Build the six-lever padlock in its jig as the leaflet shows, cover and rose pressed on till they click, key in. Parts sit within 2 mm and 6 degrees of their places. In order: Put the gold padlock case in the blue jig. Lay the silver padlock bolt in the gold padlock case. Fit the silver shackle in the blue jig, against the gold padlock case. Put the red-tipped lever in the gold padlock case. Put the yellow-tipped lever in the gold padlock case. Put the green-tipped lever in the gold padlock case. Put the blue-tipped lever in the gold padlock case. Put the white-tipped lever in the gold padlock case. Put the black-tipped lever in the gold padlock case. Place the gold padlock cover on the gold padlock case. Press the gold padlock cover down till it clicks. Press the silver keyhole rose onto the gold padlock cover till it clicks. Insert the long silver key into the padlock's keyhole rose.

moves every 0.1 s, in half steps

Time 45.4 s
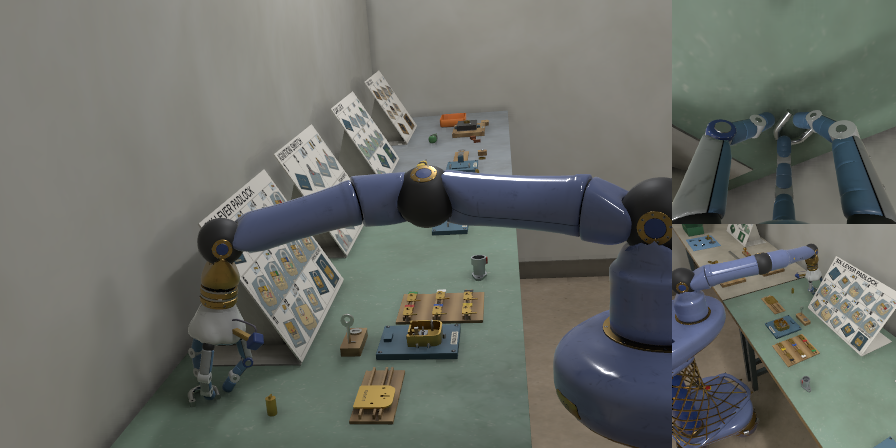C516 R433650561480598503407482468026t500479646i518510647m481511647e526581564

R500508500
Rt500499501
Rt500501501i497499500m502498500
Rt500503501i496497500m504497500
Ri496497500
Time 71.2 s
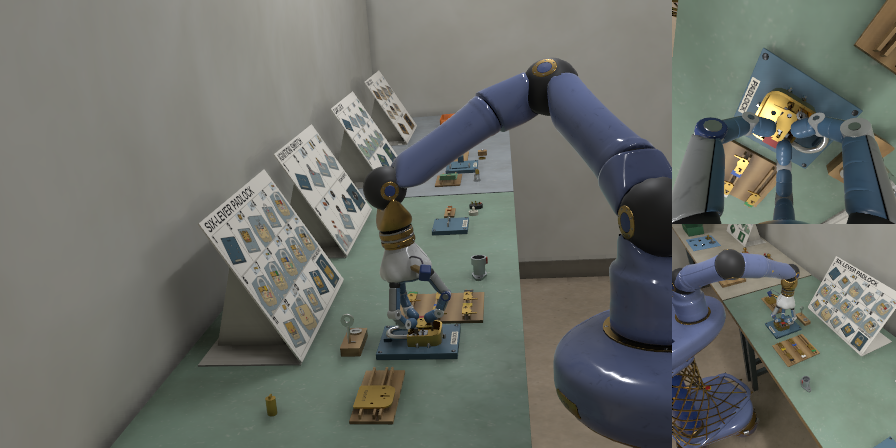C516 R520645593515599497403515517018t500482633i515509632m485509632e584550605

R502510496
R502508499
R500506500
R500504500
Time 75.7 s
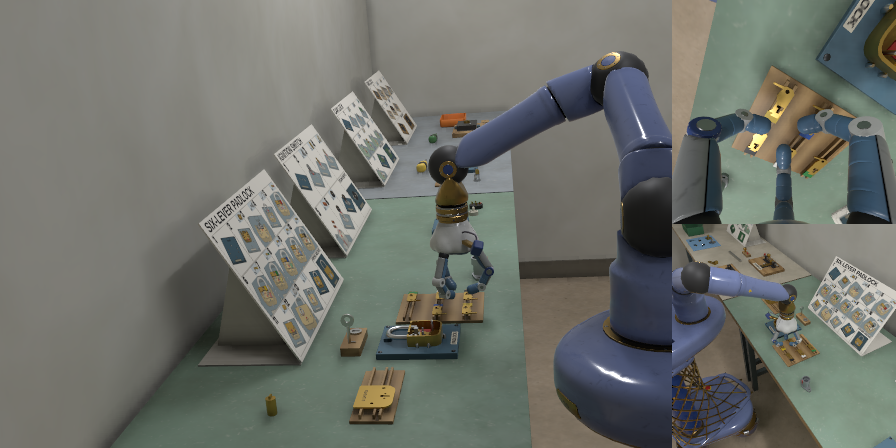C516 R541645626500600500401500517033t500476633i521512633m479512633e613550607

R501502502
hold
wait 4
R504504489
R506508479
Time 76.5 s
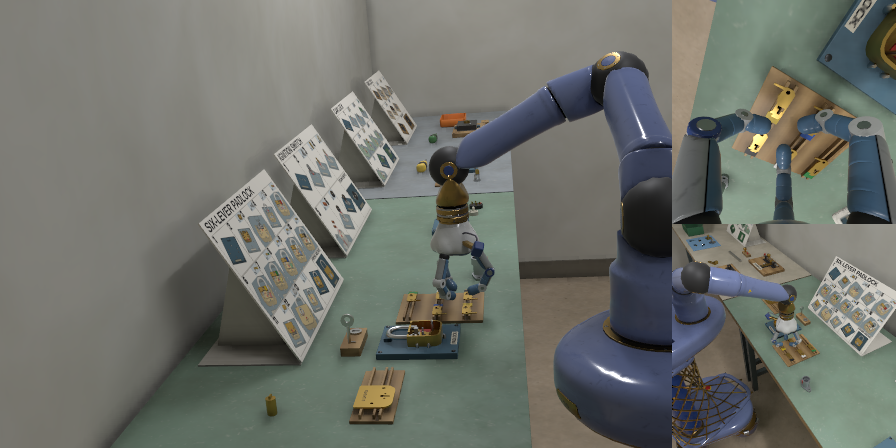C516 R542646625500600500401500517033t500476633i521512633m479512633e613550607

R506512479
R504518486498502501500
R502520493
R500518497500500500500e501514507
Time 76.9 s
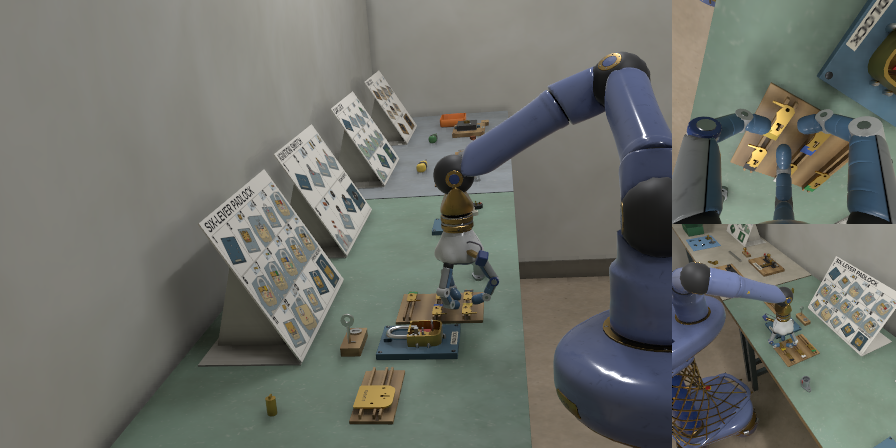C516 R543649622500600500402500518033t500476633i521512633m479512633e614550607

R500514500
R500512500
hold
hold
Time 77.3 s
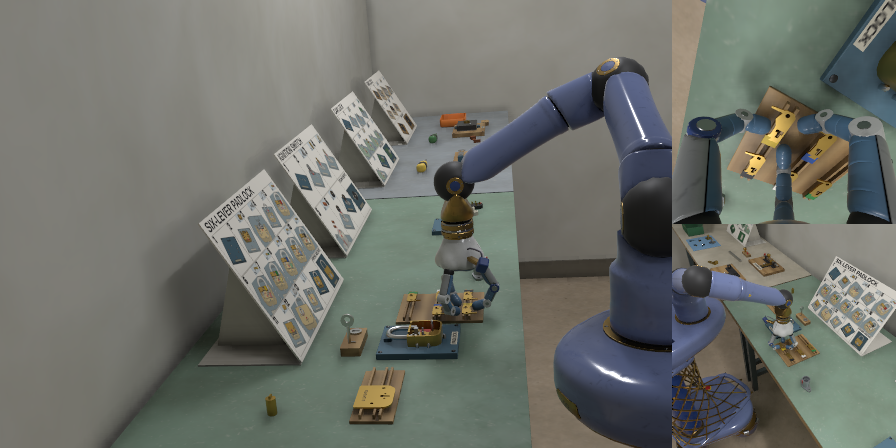C516 R543652622500600500402500517033t500476633i521512633m479512633e614552608

Rt500502500i497498500m503499500
Rt500508500i492496500m508496500
Rt500511500i489494500m510494500
Rt500500499i498499499m502499499
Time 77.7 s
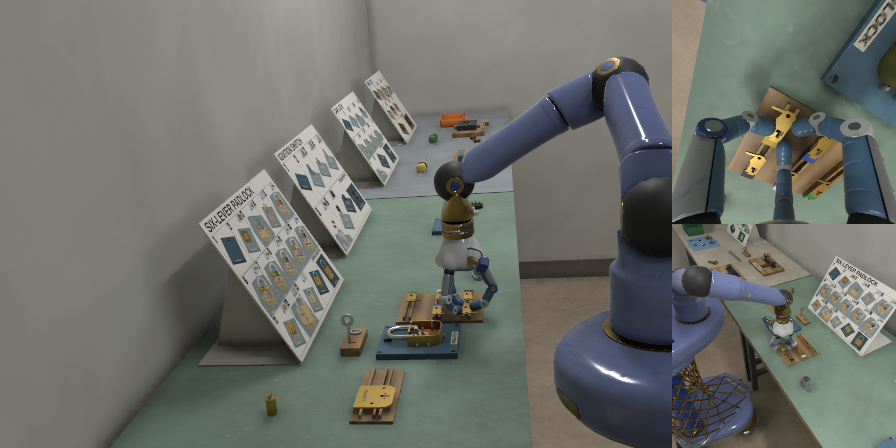C516 R543652622500600500402500517018t500482634i514508633m486508633e614552608

Rt500500498i499499498m501499498
Rt500502498i498498498m502498498
Rt500504499m503498499
hold
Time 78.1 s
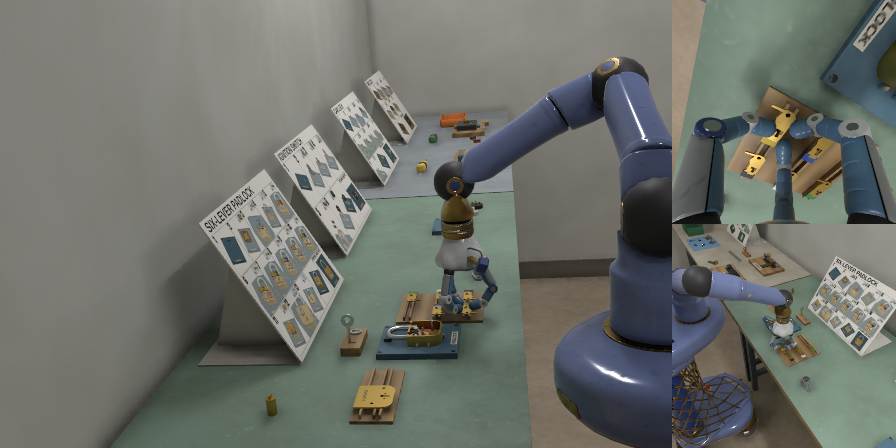C516 R543652622500600500402500517016t500482632i513508632m487508632e614552608

hold
hold
hold
R500498500
hold
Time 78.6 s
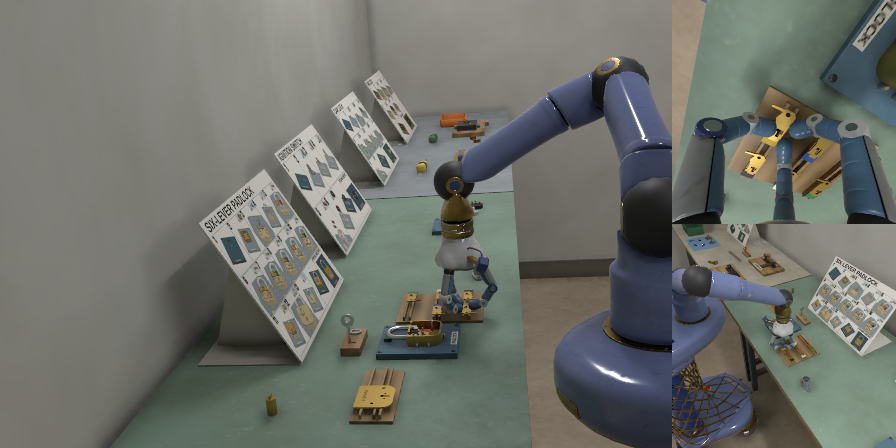C516 R543652622500600500402500517015t500482632i512508632m488508632e614552608

R500498500
R500496500
R500494500
R500490500
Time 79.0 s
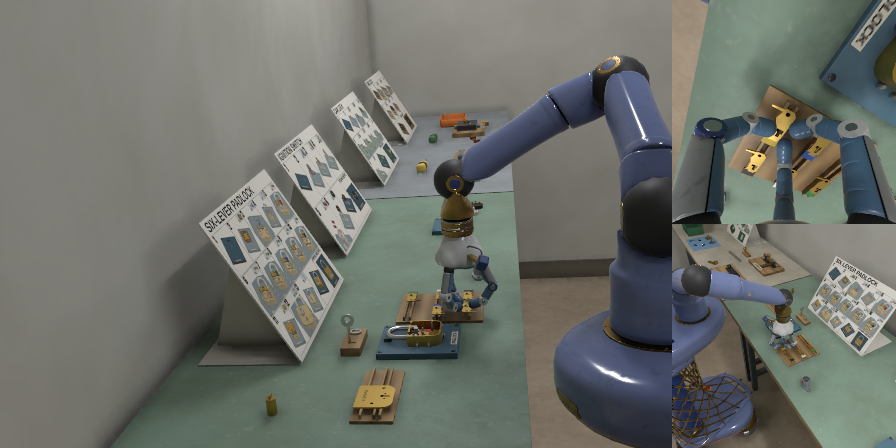C516 R543651622500600500402500517015t500482632i512508632m488508632e614552608

R500484500
R500482500
R500488500
R500494500
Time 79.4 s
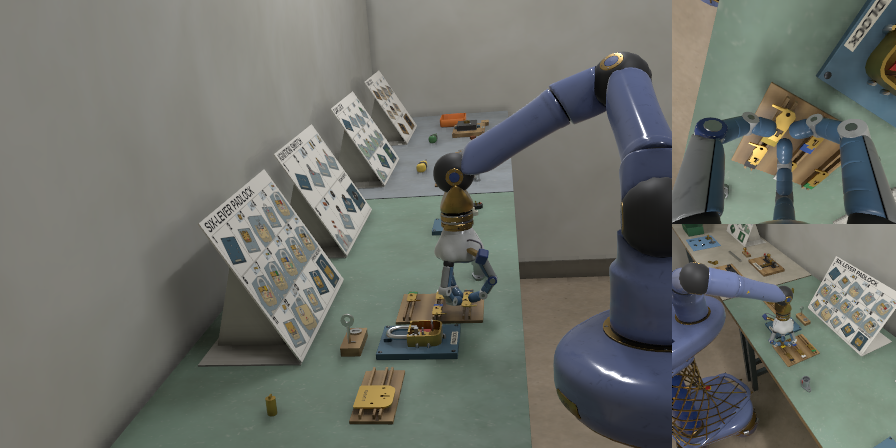C516 R543648622500600500402500517015t500482632i512508632m488508632e614550607

hold
hold
hold
R495488494
R486478483499500498500
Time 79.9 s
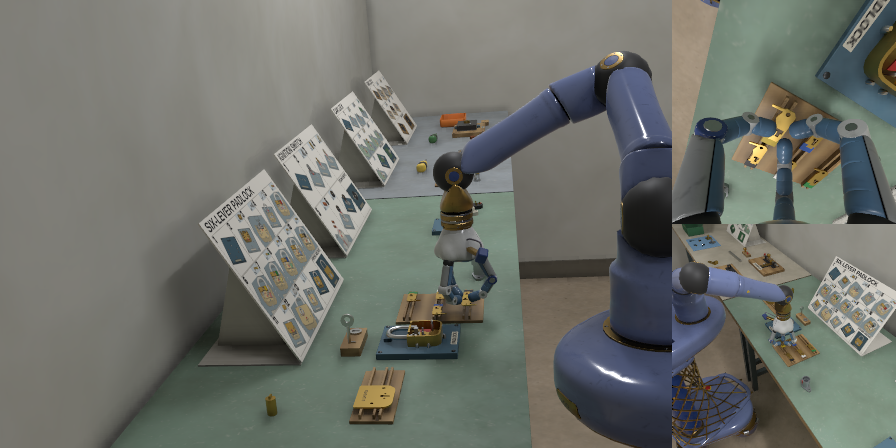C516 R542647621500600500402500517015t500482632i512508632m488508632e614549607

R467482460499500496500
R449490438499500496500
R442494426499500496500
R445498426497500497500
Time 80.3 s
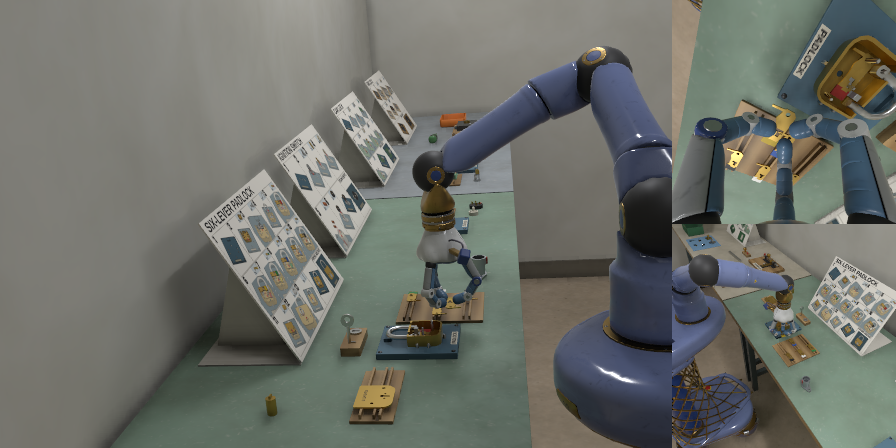C516 R533644609503600500402503518015t500482632i512508632m488508632e604547606

R448500434497500497500
R454500442497500497500
R463500452497500497500
R472500463
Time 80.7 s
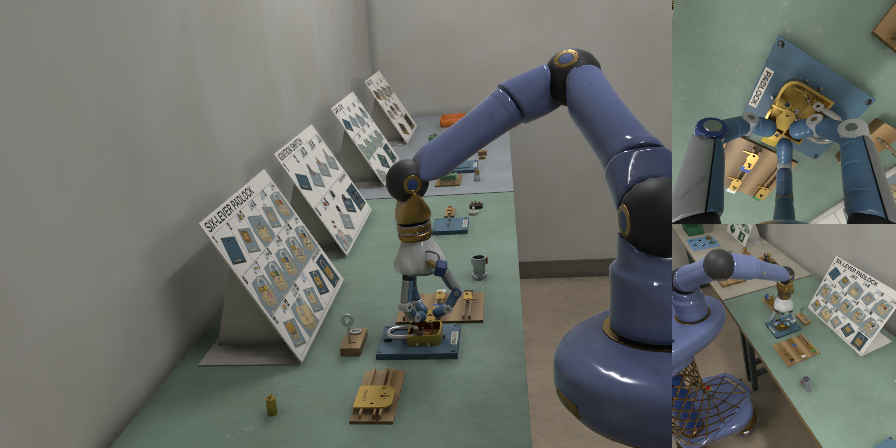C516 R523644596506600498402506518015t500482632i512508632m488508632e592547605

R481502477
R488504489500498500500
hold
R499500498t500503499m500498500
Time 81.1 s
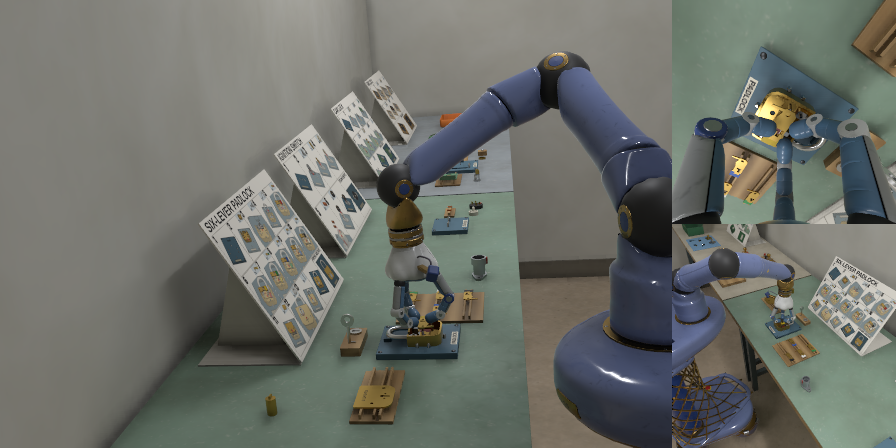C516 R520645593506600498402507517015t500482632i512508632m488508632e589547605

hold
hold
hold
hold
hold
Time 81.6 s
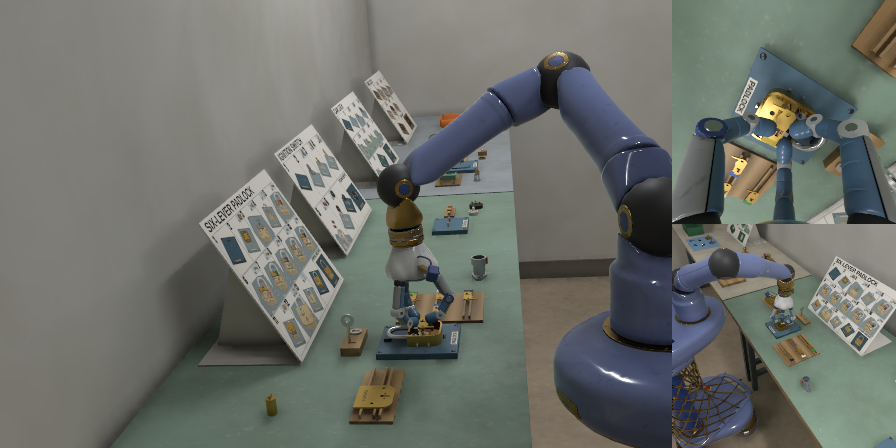C516 R520645593506600498402506517015t500482633i512508632m488508632e589547605

R500506500
R497510500
R497510500499502498500
R500506500
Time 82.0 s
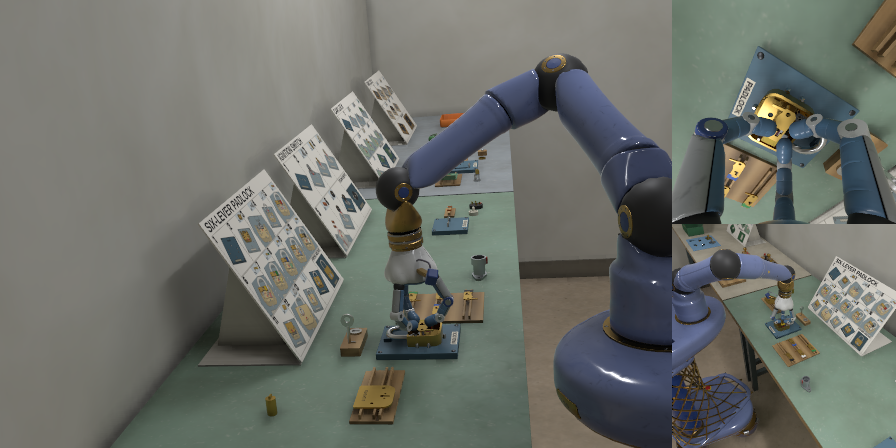C516 R520647593507600498402507517015t500482633i512508632m488508632e588548605

R500506500500500500500
R500504500
R500502500
hold
hold
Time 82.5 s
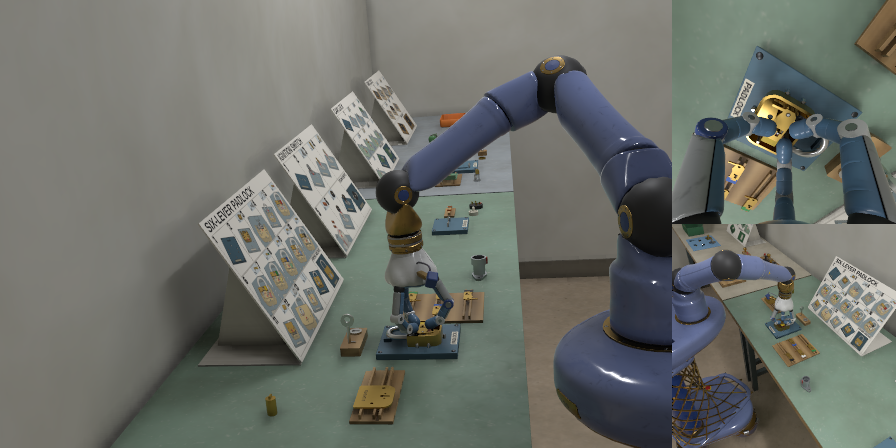C516 R520647593507600498402507517015t500482633i512508632m488508632e588549605

Rt500501499i500499500m500499500
Rt500499500i500499500m501500500
Ri501501500m499501500
Rt500498500i502501500m498501500
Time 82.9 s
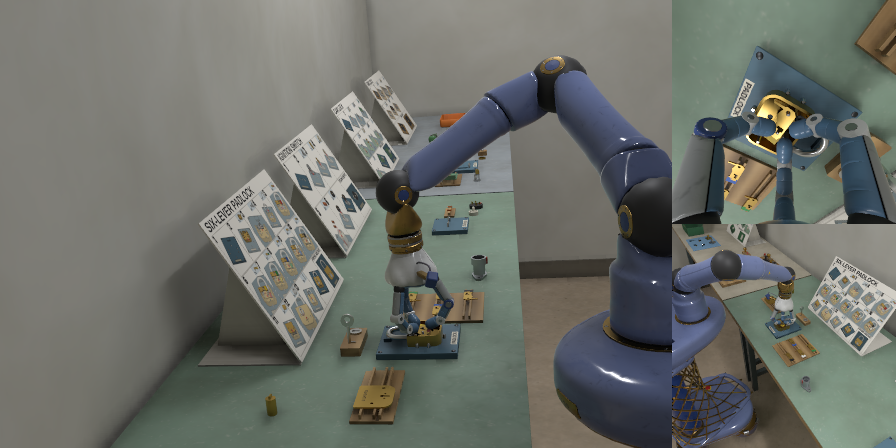C516 R520647593507600498402507517016t500481633i513508632m488508632e588549605

Rt500497500i504502500m496502500
Rt500494499i507504500m492504500
hold
Rt500497500
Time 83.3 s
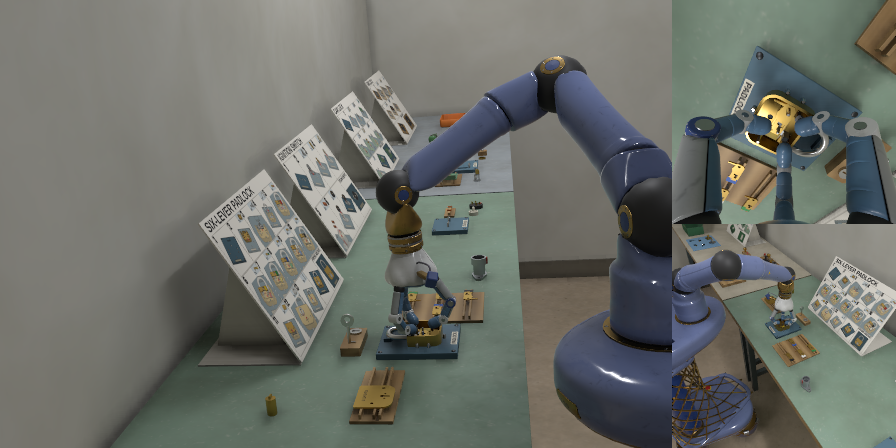C516 R520647593507600498402507517030t500476632i519512632m481511632e588549605

Ri503501500
hold
R500498500m500500501
hold
R500498500
R500496500
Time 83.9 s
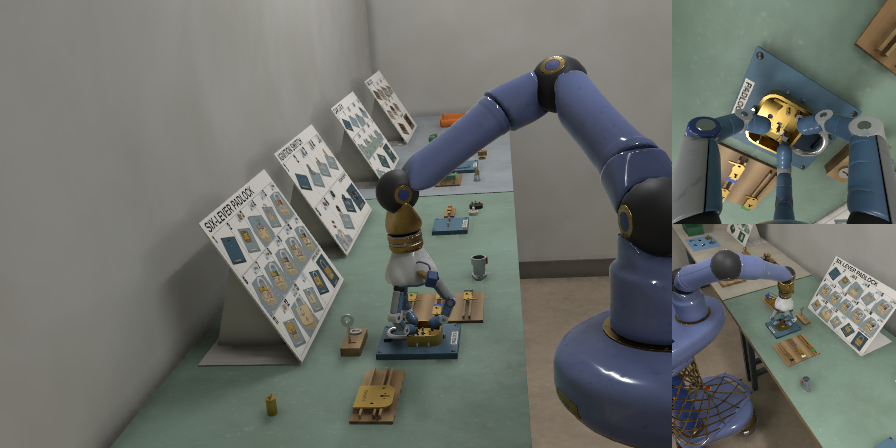C516 R520647593507600498402507517032t500475633i521512632m480512633e588549605

R500490500
R500480500
R498472507503500503500
R496470517504500507500
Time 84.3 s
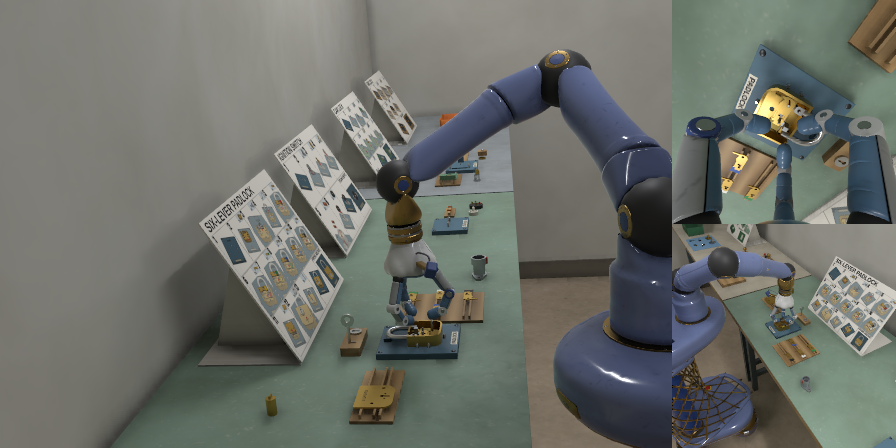C516 R520642594505600499402505517032t500475633i521512632m480512633e589546604

R492476519503500510500
R496486517502500509500
R498494510
R498498504
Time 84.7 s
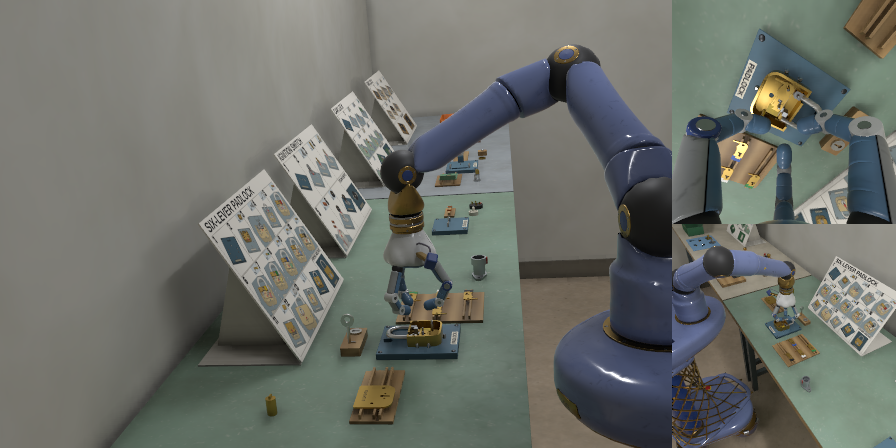C516 R519640597500600500402500517032t500475633i521512632m480512633e593545604

hold
hold
hold
R500500516
R500500534
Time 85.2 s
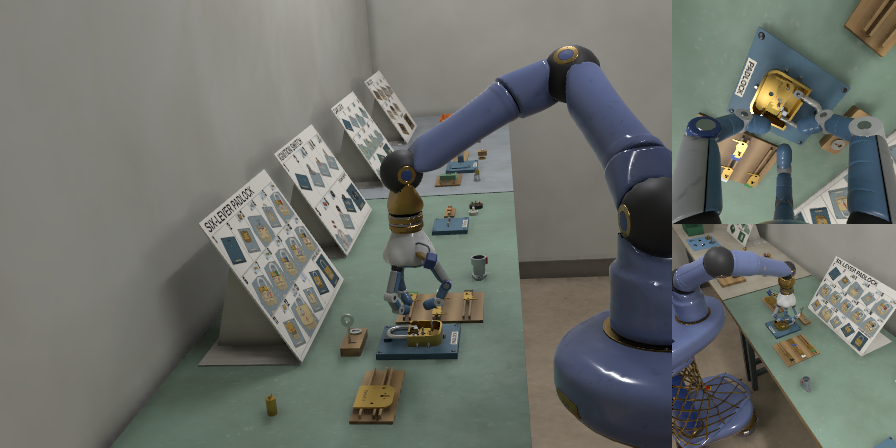C516 R519640598500600500402500517032t500475633i521512632m480512633e593545604

R499502555
R499506574
R500508594
R498508608
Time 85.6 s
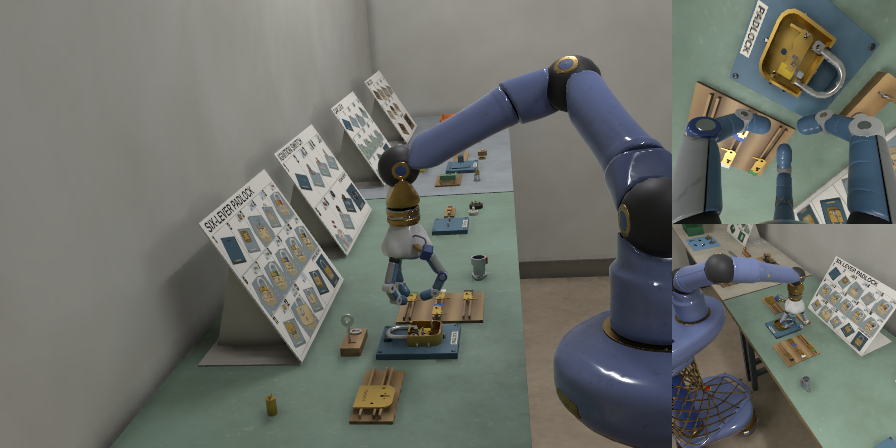C516 R518641614500600499402500517032t500475633i521512632m480512633e594550607

R498508608
R498510605
R498512592
R499512581
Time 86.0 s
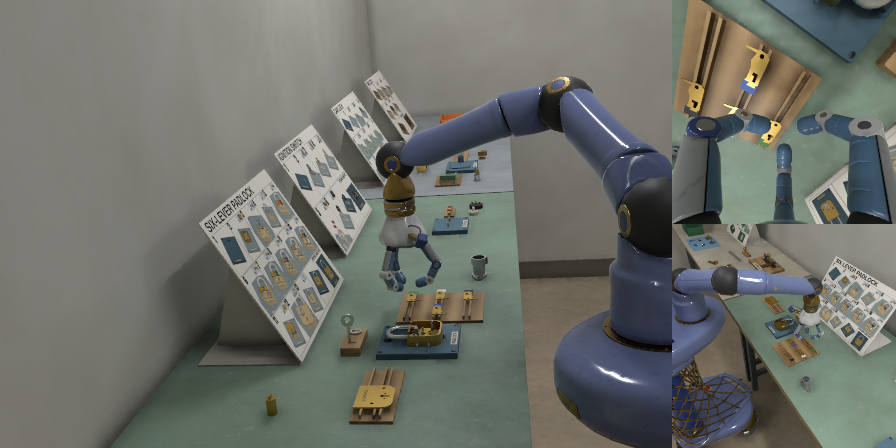C516 R517643637500600499401500517032t500475633i521512632m480512633e591559611

R500512562
R497510547503498500500
R497508528
R499508514
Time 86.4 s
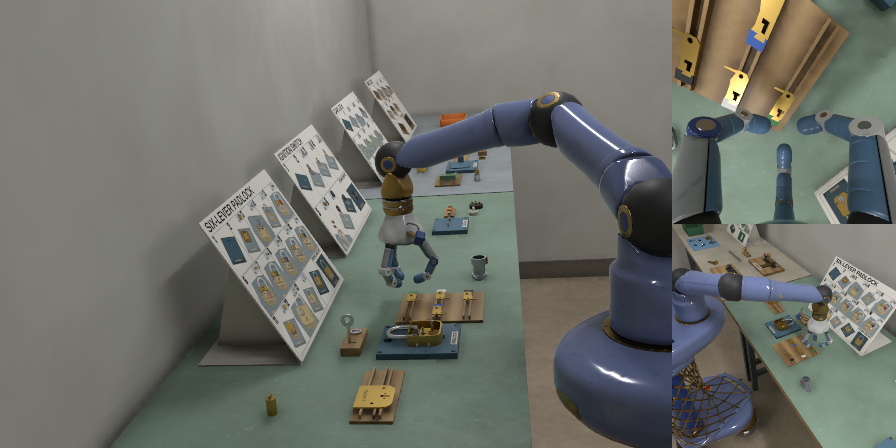C516 R517645647500600499401500516032t500475633i521512632m480512633e588565612

hold
hold
R500500500
hold
hold
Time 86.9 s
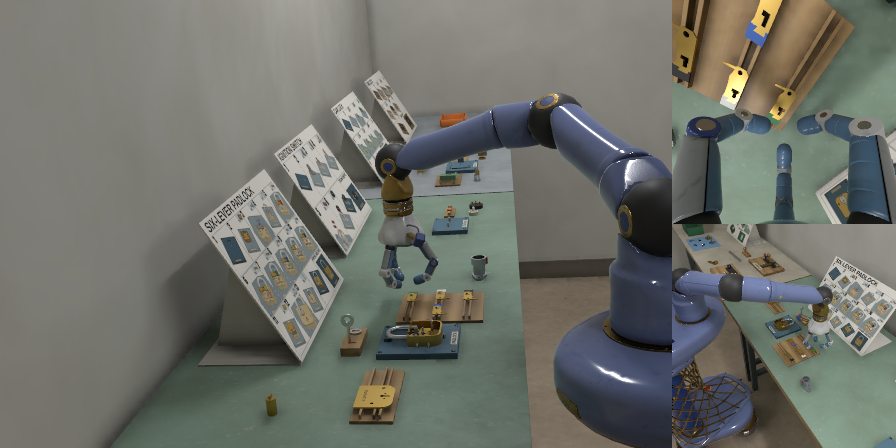C516 R517646648500600500401500517032t500475633i521512632m480512633e588565612

hold
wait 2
R504504489
R506508479500502500500
R506512482
